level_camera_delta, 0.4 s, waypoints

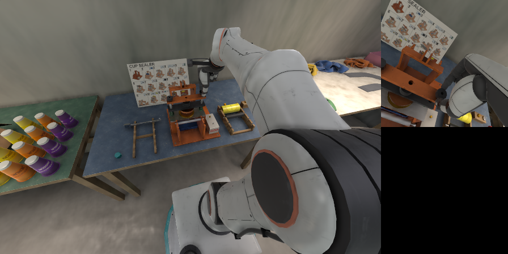R 64 393 580, -2 100 2, -15 -2 99, 13, tips 21 43 176, 22 90 178, 9 64 89, -14 61 79, -31 59 72. Base. Head -15 50. Camera 658, 0 77 64, 100 0 0

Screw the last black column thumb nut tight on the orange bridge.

R519500487500495500499t500500500i500501500m500500500r500500500l501500501 B500500500 E500500
